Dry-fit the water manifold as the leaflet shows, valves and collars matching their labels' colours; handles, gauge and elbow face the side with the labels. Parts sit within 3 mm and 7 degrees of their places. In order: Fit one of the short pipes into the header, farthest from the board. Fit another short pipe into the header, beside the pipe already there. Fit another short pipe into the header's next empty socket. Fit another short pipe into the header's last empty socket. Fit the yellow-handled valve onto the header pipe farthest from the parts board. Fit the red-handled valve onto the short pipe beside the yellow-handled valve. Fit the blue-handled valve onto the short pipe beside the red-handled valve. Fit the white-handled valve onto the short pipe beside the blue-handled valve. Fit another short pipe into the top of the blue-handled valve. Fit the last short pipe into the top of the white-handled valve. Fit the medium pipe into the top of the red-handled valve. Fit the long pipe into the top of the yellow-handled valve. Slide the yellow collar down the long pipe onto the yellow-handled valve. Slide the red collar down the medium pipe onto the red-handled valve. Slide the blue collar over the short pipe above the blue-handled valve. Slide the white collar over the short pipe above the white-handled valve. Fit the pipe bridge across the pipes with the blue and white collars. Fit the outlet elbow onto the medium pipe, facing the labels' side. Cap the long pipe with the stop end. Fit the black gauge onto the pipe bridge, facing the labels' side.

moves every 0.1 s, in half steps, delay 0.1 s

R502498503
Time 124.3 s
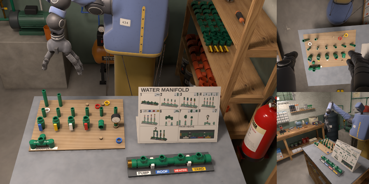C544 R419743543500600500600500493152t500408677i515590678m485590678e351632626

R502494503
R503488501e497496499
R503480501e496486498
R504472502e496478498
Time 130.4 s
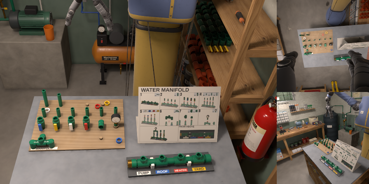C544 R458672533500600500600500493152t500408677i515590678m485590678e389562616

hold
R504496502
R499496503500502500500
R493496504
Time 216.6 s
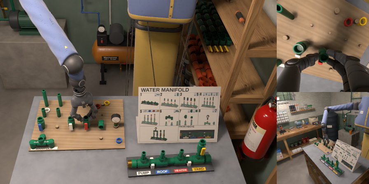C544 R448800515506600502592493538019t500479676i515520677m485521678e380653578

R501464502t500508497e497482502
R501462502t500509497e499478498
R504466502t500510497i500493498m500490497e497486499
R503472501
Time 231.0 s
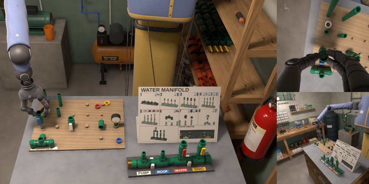C544 R389790510507600502597493522019t500479676i515520677m485521678e365646601

R504494502t500507498i500496499
R513484498t500506498m500495498
R529474493t500504498i500497499m500496499
R552470484t500503499i500498500m500497499
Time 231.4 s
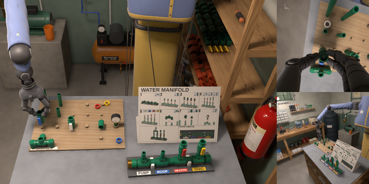C544 R391788510507600502597493522019t500479676i515520677m485522678e365646601

R574472477i500499500e521488459
R591474470500498500500
R598474466i500498499
R601478468
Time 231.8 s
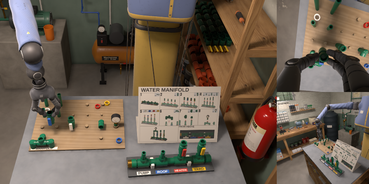C544 R408783504507600502597493522020t500478677i515520678m485522678e369643594

R601480468e536498442
R601482468499498498500i500499500e540494442
R603480467
R601482468
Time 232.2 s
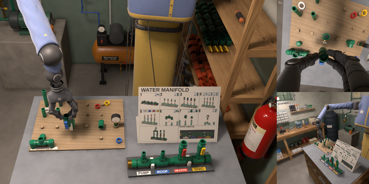C544 R430779497507600501597493523020t500478677i515520678m485522678e377642582

R600482466500498500500i500498499
R602484465e557502438
R602484465499498498500t500503499e558500439
R601482468e560500445
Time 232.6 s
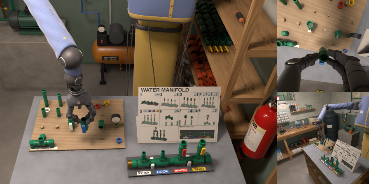C544 R452777489507600501597493525020t500478677i515520677m485522678e388642569

R601482468
R601484471500498500500
R602476465t500504499m500496499
R601484468e574504445
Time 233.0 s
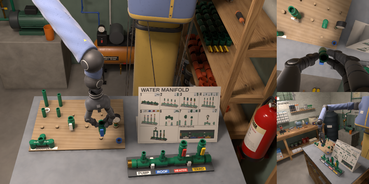C544 R475773481507600501596493526020t500478677i515520677m485522678e401642557

R603484467499498498500e576504449
R604482464e576506452
R601484468e580502454
R601484468497498499500m500497499
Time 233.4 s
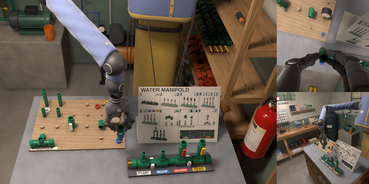C544 R497770474508600501596492527020t500478677i515520677m485522678e418641546

R602480465t500503499
R601484468
R601486468500498500500i500499500
R603486467e598502463
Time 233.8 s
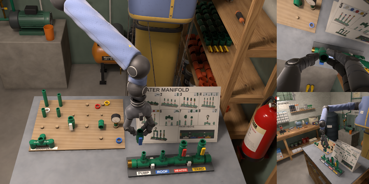C544 R519767466508600501596492528020t500478677i515520677m485522678e436642537

R603488467
R595492470
R580500475
R555506482
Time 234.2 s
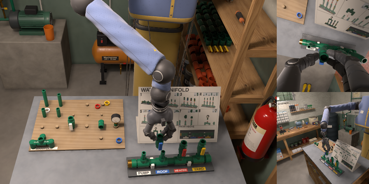C544 R540766459508600502596492528020t500478677i515521678m485522678e457643530

R537512490497498499500t500502499
R518508498
hold
R501496502t500503499i500498499
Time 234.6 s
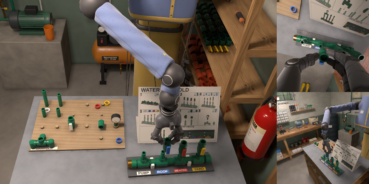C544 R547768457508600501595492529021t500478677i515520678m485522678e466645528

Rt500504499
R502498503t500505498i500497499m500496499
R498502508
R492508513499500503500t500505498
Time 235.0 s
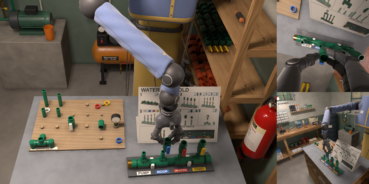C544 R547768457508600501595492529020t500478676i515520677m485522678e466645528

R490512514i500497499m500495498
R492514510501500502500t500506498i500496499m500494498
R497514507501500502500
R502514503
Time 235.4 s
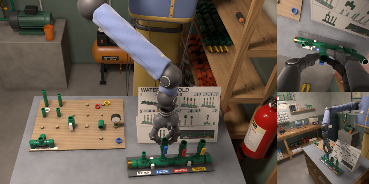C544 R544772459507600501595493529019t500479676i515520677m485521678e464647529

R504514502
R502514503
R502514503
R501514502e512508499
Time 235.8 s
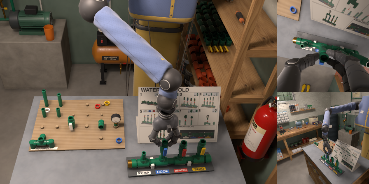C544 R545776459506600501595494529019t500479676i515520677m485521678e465649528

R501514502
R501510502
R502506503
hold
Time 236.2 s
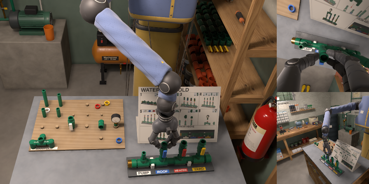C544 R545779459506600501595493529019t500479676i515520677m485521678e466650528

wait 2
Rt500503499i500498499m500497499
R504496502t500499500i500499500m500499500
R504494502t500498500i500502500m500502500
R501492502t500497500i500503500m500503500
R501486502t500497500i500505500m500504500
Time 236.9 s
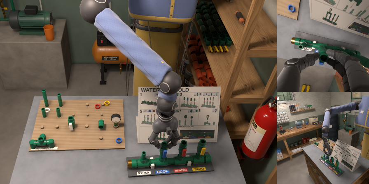C544 R545779459507600501595493529021t500477676i515520677m485522678e466650528

R502478503t500492500i500508500m500508500
R499466506t500489500i500512500m500511500
R491458508t500490500i500510501
R471462517
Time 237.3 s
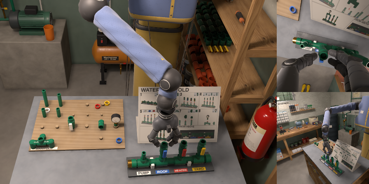C544 R544774459507600501595494529037t500470676i515528677m485529678e465648529

R447470528
R425482538
R412496545502502499500i500501500
R405504549
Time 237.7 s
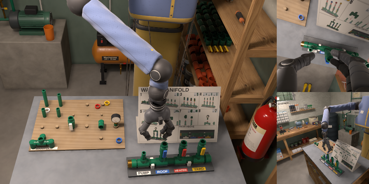C544 R533768464506600500595494529048t500464676i515534678m485535678e451643532

R405508549503502501500e416496532
R405514549e417494534
R410514546e419504537
R407516548501502502500e417508541
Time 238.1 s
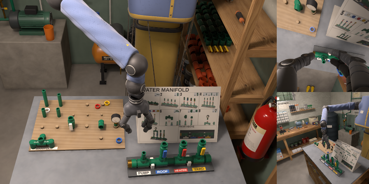C544 R511770474507600501596493528049t500464676i515535678m485535678e430642539

R405514549e422504545
R405516549e421508548
R407516548502502499500e424506551
R407516548
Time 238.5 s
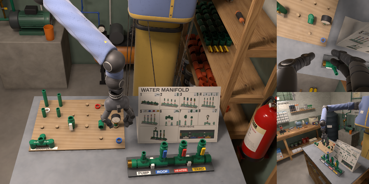C544 R490774485506600501596494527049t500464676i515535678m485535678e411643550

R409514547
R407516548501502502500
R407516548e438508558
R407518548e438504558
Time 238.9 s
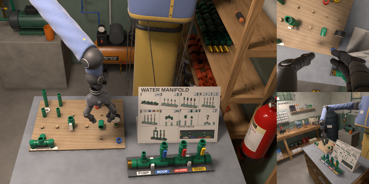C544 R468779495507600501596493525049t500464676i515535678m485535678e394644563

R406518546500502500500e439506563
R407520548e443508562
R409520547
R418522543
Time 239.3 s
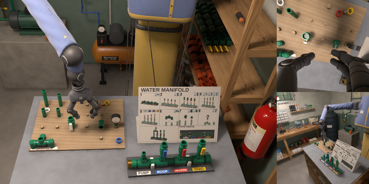C544 R447784505507600501597493524049t500464676i515535678m485535678e380645578

R426526540501502502500
R447526528
R469522518
R488512511
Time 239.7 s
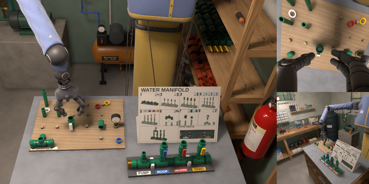C544 R430789513507600502597493524049t500464676i515535678m485535678e372648588

hold
R503496501
hold
R503498501t500504500i500495500m500496500
R503506501500502500500t500505500m500495500e506500491
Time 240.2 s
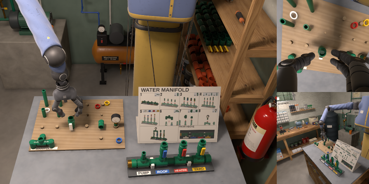C544 R428791514507600502597493523049t500464676i515535678m485535678e371649590

R502516499i500495500e506510491
R502522499500504500500t500501500i500499500m500499500e506518491
R499526503t500506499i500495499m500496499e504522495
R500522500t500502500i500498500m500498500e506512494
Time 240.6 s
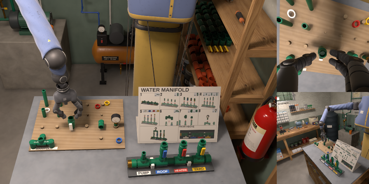C544 R428795513507600502597493522040t500468676i515530678m485531678e372650588

R502524503t500506499i500495499m500496499
R503512501t500499501i500501501m500500501
R502508503i500501500
hold
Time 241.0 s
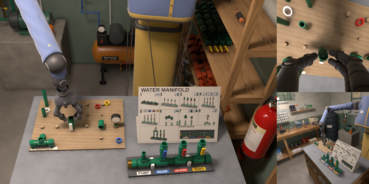C544 R428800513507600502597493521032t500472676i515527678m485528677e373652587

Rt500499500
R503498501
hold
hold
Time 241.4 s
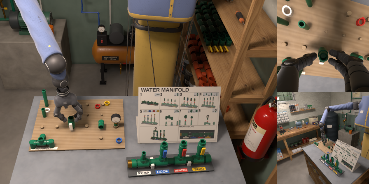C544 R428801513507600502597493521036t500470677i515528678m485529678e373653587

hold
R502496503t500505500i500495500m500494500
hold
Rt500505500m500494500
Rt500504500i500495500m500495500
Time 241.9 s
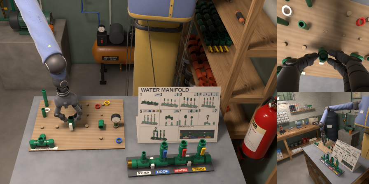C544 R428801513507600502597493521027t500474677i515525678m485524678e373653587

Rt500506498i500496499m500495498
Rt500514495i500490497m500489496
Rt500516494i500489496m500488496
Rt500510497i500493498m500493498
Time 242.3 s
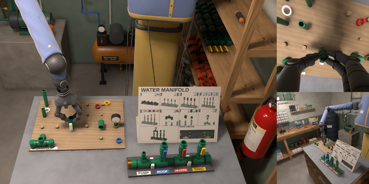C544 R428801513507600502597493521019t500479676i515521677m485520677e373653587

R503492501i500492498m500492498
R503486501t500508497i500493498m500493498
R502478503t500508497
R502468503t500507497i500494498m500494498
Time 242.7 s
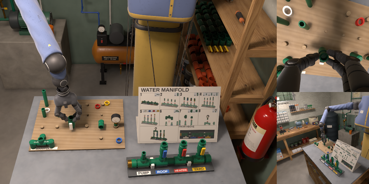C544 R428800513507600502597493521019t500479676i515521677m485520678e373652587

R501462502t500506498i500495499
R501462502m500495499
R501466502
R503474501
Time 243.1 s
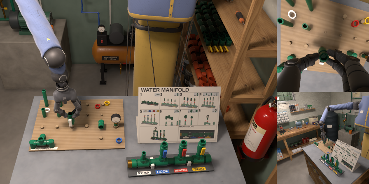C544 R428792513507600501597493521019t500479676i515521678m485520678e372649589

R504482502t500506498i500496498m500496498
R504490502t500505498
Rt500504499i500497499m500497499
Rt500505498i500496499m500496499
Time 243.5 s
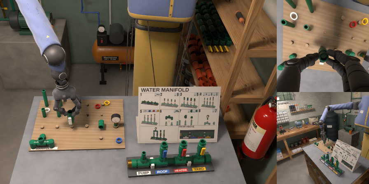C544 R428790513507600502597493521019t500478676i515521677m485520677e371648590

Rt500507497i500495498m500494498
R511494498t500508497i500494498
R522490490
R540486478t500509497i500493498m500493498
